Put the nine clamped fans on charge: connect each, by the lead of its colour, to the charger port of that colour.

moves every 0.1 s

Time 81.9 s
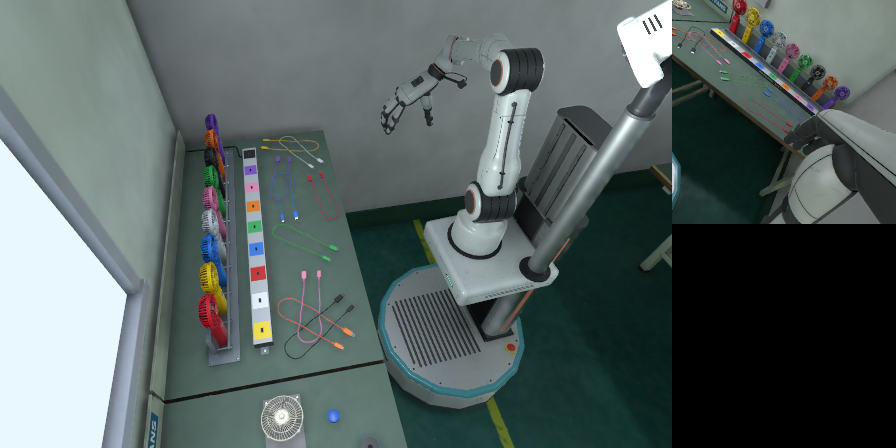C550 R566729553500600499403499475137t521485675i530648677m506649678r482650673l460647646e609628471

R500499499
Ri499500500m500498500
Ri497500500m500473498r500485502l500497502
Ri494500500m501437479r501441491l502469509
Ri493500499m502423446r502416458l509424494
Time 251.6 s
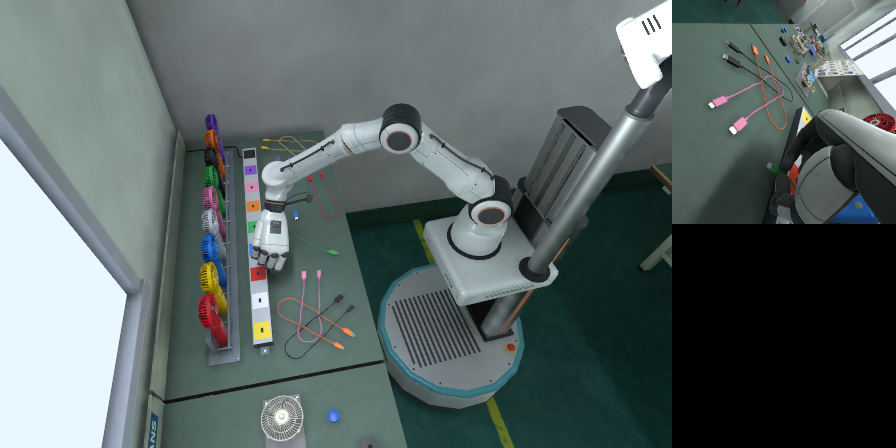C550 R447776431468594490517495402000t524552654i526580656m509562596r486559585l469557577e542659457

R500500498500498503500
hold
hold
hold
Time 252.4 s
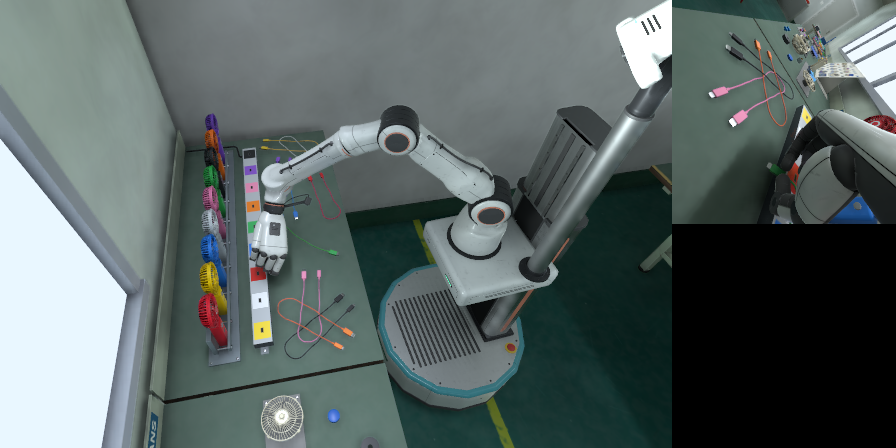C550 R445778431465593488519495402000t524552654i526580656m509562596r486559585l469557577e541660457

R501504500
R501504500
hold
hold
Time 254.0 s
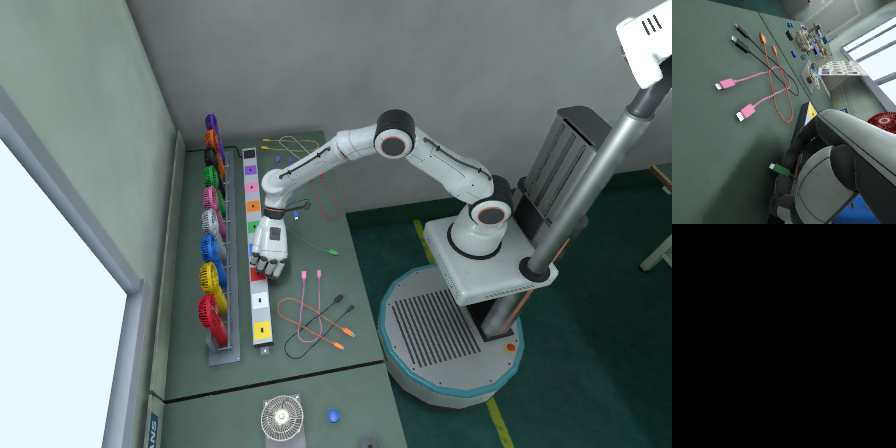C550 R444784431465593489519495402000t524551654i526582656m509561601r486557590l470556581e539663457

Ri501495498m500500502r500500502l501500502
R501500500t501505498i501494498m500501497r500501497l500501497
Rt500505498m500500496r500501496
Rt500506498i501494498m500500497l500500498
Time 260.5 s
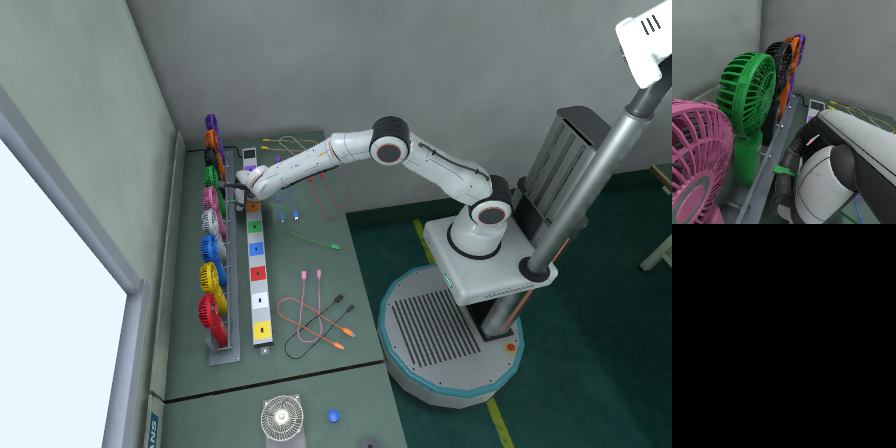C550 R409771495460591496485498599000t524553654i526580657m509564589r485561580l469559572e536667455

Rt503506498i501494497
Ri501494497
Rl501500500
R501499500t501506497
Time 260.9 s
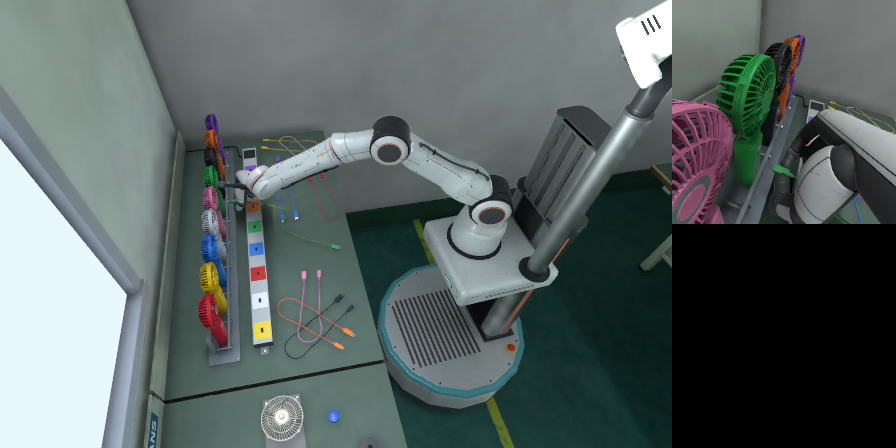C550 R409771495459591496485498599000t526552654i526581657m509564589r485561579l468559572e536667455

hold
R500499500
R496498500501500501500
R491498500501500502500
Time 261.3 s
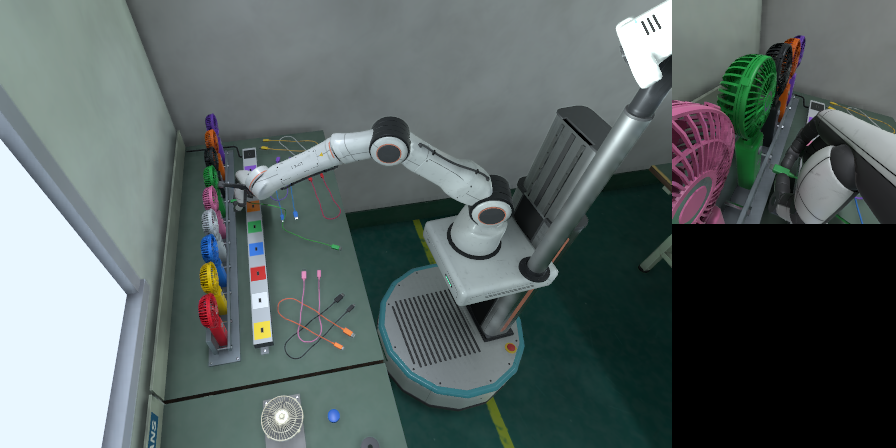C550 R408771495459591496485497599000t526552654i526581657m509564589r485561579l469559572e536668455

R491498500
R493499499
R496498499
R497497499
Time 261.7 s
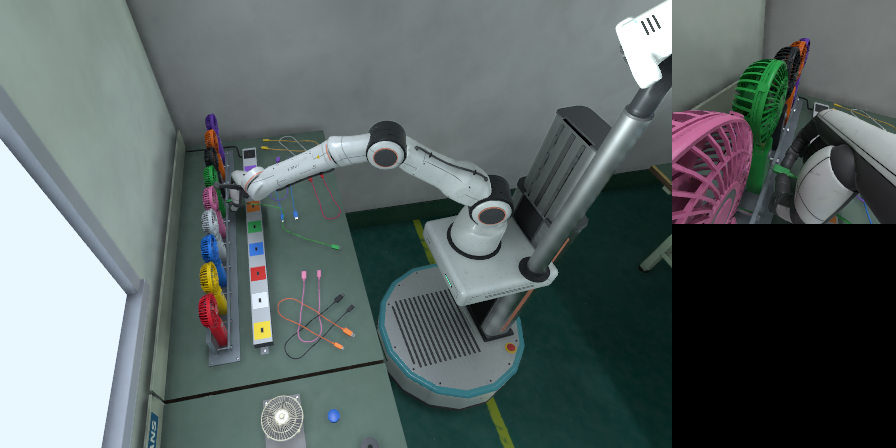C550 R405771495458591496485497599000t526552654i526581657m509564589r485561579l469559572e534670455

R498499500
R499501499
R500500499
R500497499
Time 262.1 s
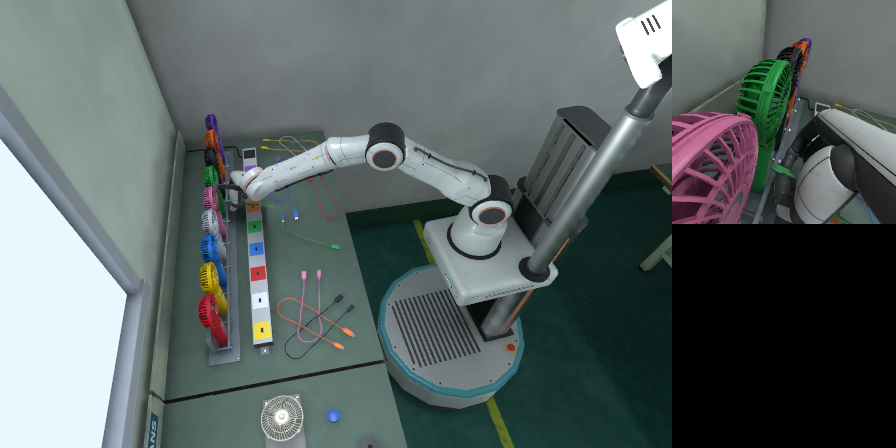C550 R404771494458591496485497599000t526552654i526581657m509564589r485561579l469559572e534671455

hold
R499499500t500507497i501493496
Rt501509497i502491496
R500499499t501510496i502490495
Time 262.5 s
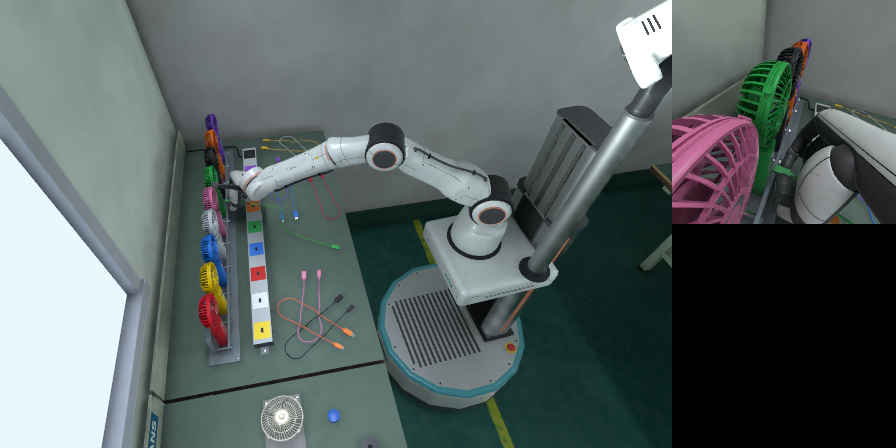C550 R404771495458591497485497599000t524552654i526580657m509564589r485561579l469559572e533672455

R499498499t502511495i502488494
Rt502513495i502487493
Rt503514494i503486492
R499498498
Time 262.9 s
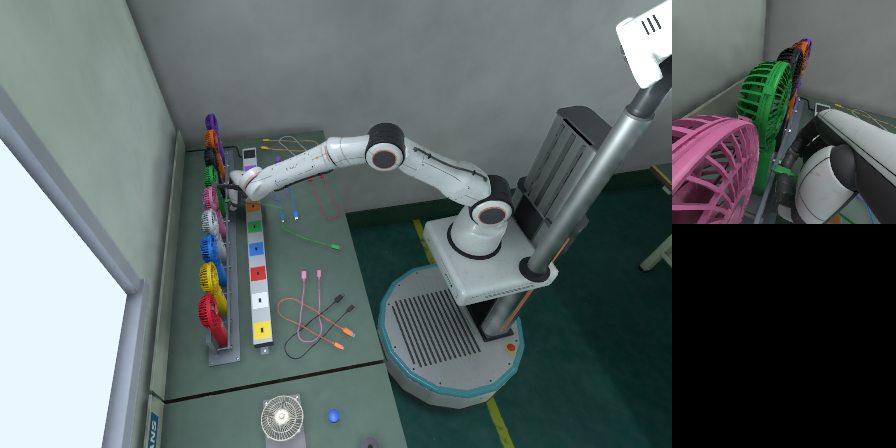C550 R404771495458591497485497599000t524553654i526580656m509564589r485561579l469559572e533672455

R498498498
hold
hold
R500498498
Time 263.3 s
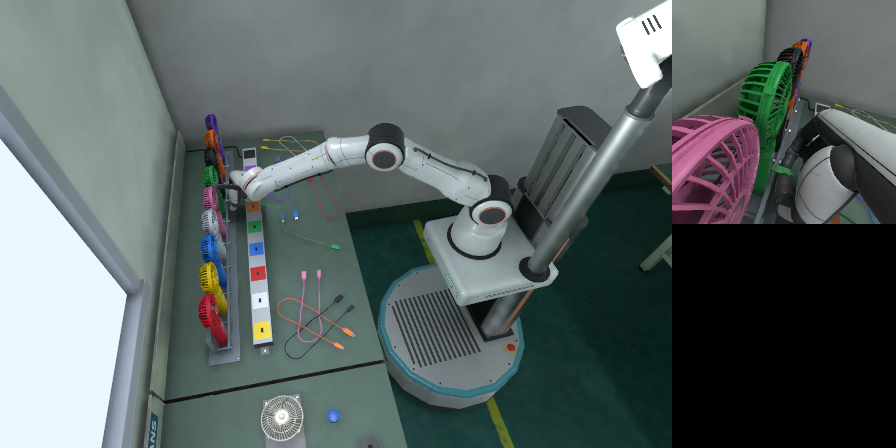C550 R403771495458591497485497599000t524553654i526580656m509564589r485561579l469559572e533672455

R502498498t503515493i503484491
Rt503516493i503483491
R501498498t503516492
R500499498
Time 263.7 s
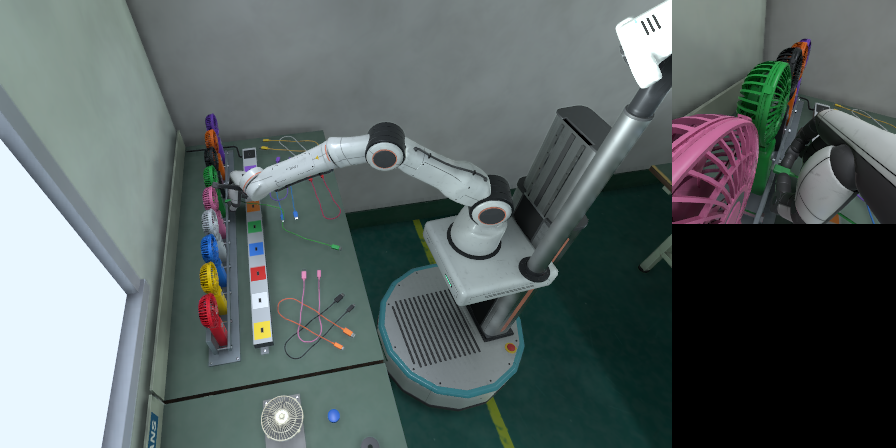C550 R404771494458591497485497599000t525553654i526580656m509564589r485561579l469559572e534671455

hold
R499499498
R499498498
hold
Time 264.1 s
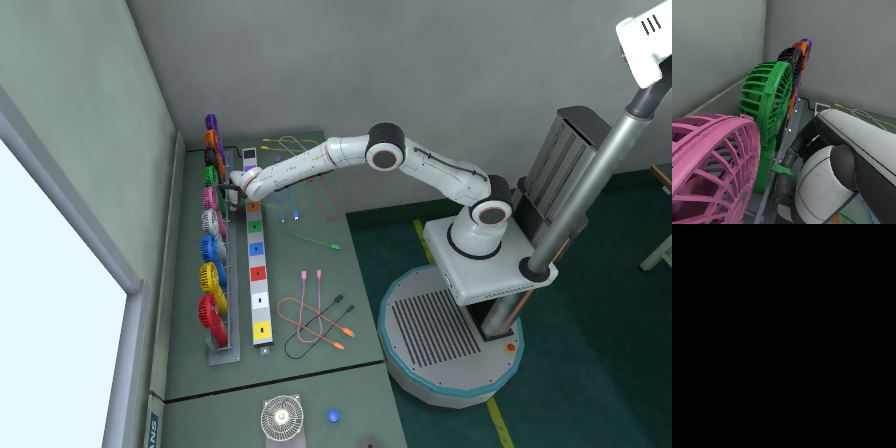C550 R404771494458591497485497599000t525553653i526580656m509564589r485561579l469559572e533672454

R498499499
hold
R498498498
hold
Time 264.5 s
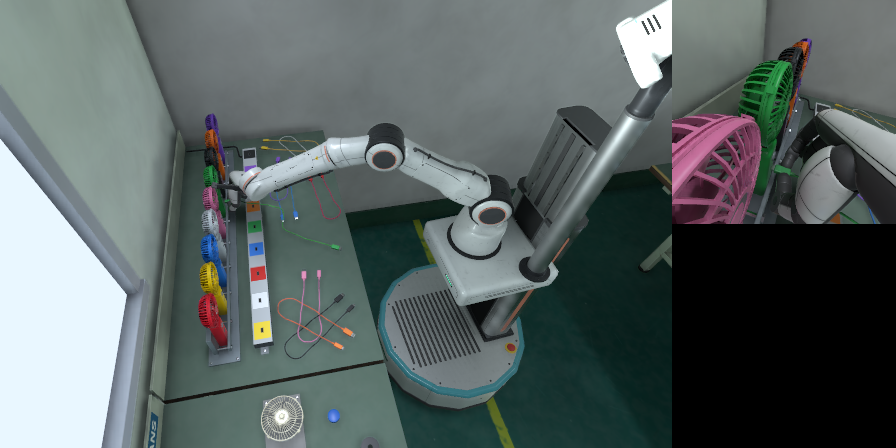C550 R403771494458591497485497599000t524553653i526580656m509564589r485561579l469559572e533672455

R497498498
hold
hold
hold
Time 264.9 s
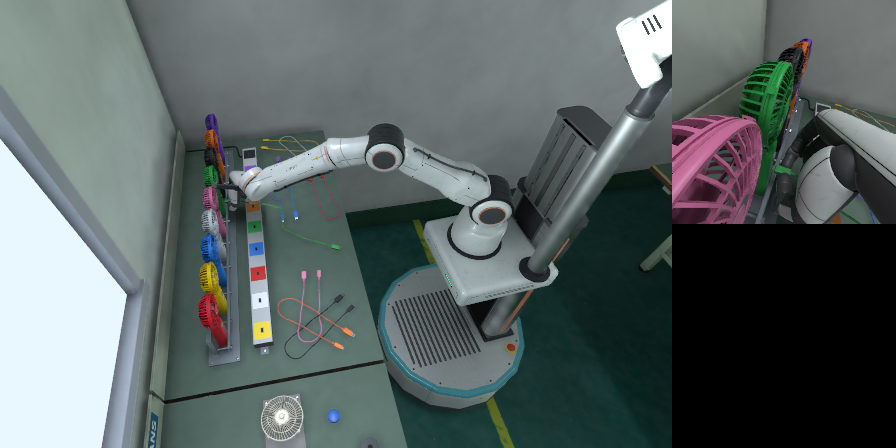C550 R403771494458591497485497599000t523554653i526581656m509564589r485561579l469559572e533672455

R499498497
R501498497
R501498497503500501500
R500498497506500501500
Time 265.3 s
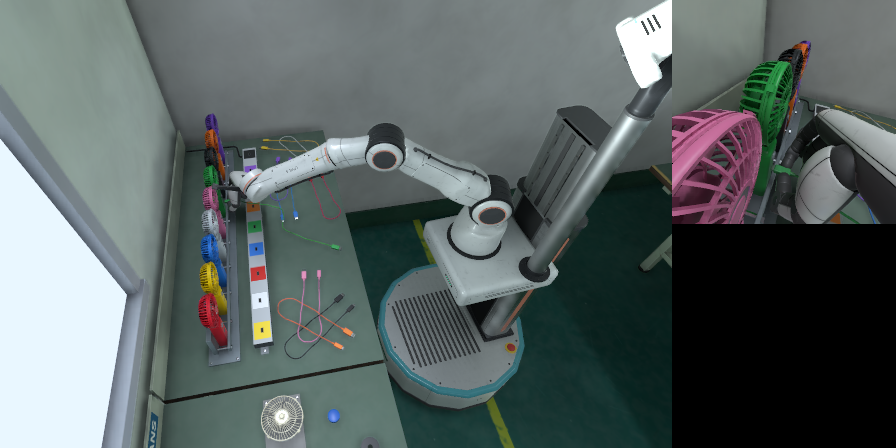C550 R403771494457590499485494599000t524554653i526581657m509564589r485561579l469559572e533672454

R499498497506500501500
R499498497504500501500
R499498497499500500500
R498499498495499499500
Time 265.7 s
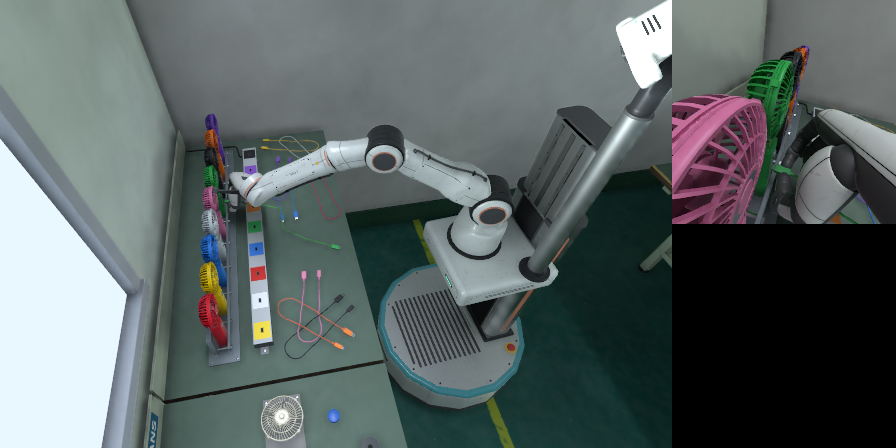C550 R403771494457590501486492599000t524554653i526581657m509564589r485561579l469559572e533672453

R497498498498499500500
R497497497503500501500
R497498496
R496498497500499500500
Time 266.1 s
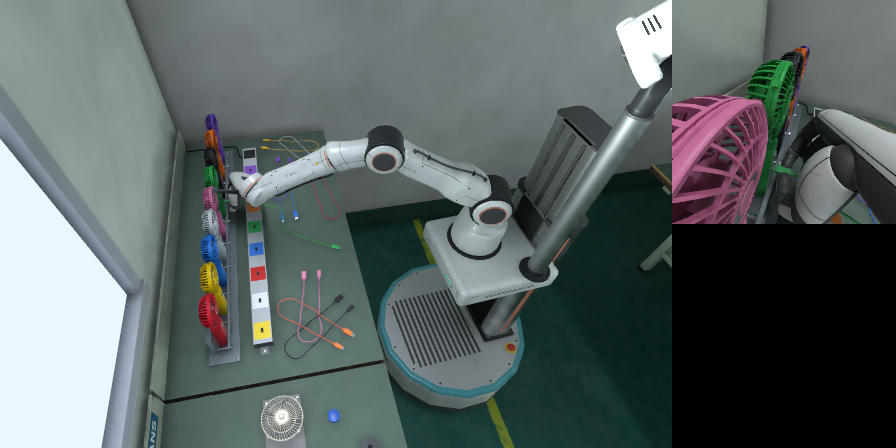C550 R403771494457590502486491599000t524554653i526581656m509564589r485561579l469559572e533673453

R497498497499499500500
R497497497
hold
hold
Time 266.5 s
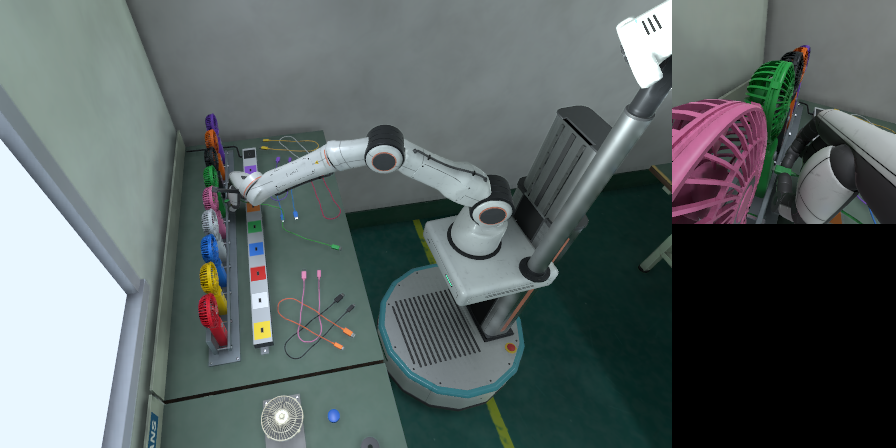C550 R403771494457590501485491599000t523554653i526581657m509564589r485561579l469559572e533673453

R497498497499500500500t504518492i504480488
R497498498498500500500t505522489i505476484
R496498497i505475484
R495498496t506522489
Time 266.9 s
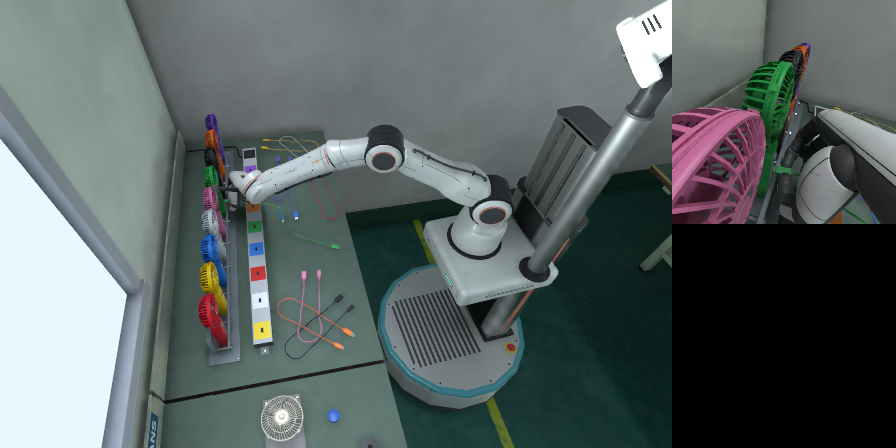C550 R403771495457590500486493599000t522554653i526580656m509564589r485561579l469559572e533673454

R494498495
R494498495
R494497495
R493497494
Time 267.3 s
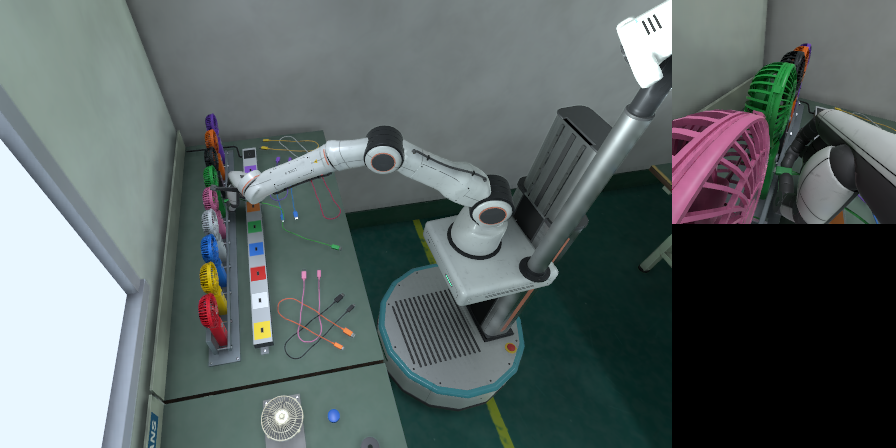C550 R402771495457590500486493599000t521555652i526580656m509564589r485561579l469559572e532674454

R493498494t507523488i505476485
R493498494
hold
hold
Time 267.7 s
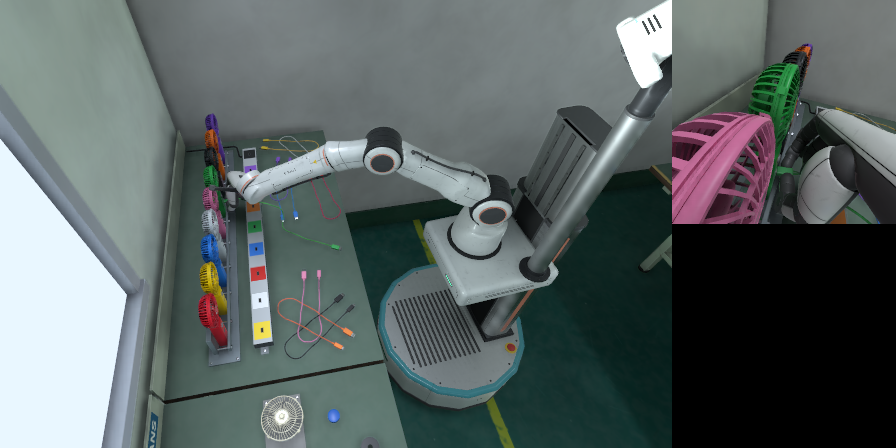C550 R401771494457590500486493599000t520555652i526581656m509564589r485561579l469559572e532674454

R497498495
R498498495
hold
hold
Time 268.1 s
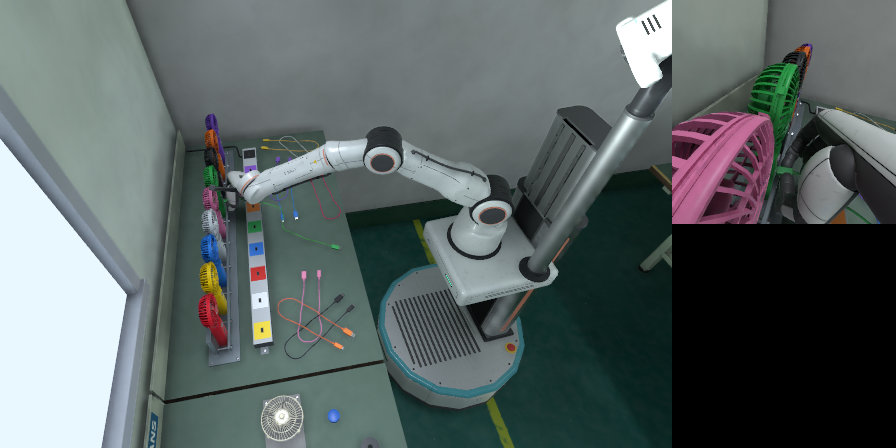C550 R401771494457590500486493599000t520555652i526581656m509564589r485561579l469559572e532674454

R497498495500503500500t507521490i505476486
R497498494500507500500
R497498493500506500500
R496498494500503500500t508520490i505477486
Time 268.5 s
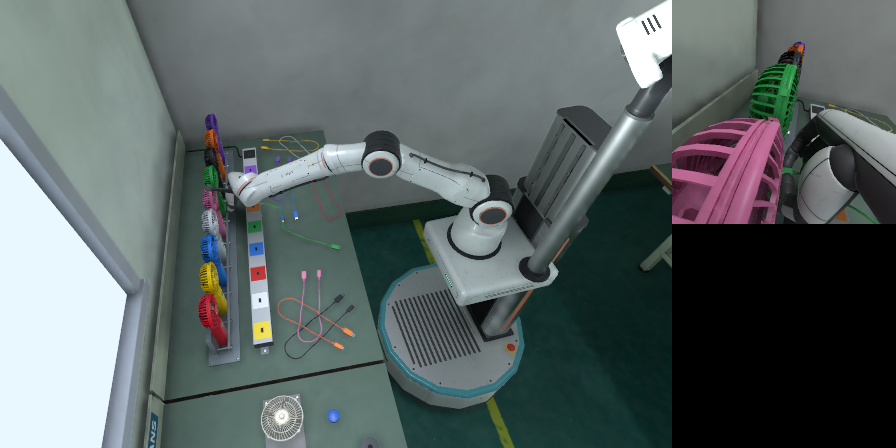C550 R401771494457590503493494600000t520555652i526581657m509564589r485561579l469559572e531676452

R495499495
hold
hold
R498498496t506515493i504483490
R501498496t502505498i501494497
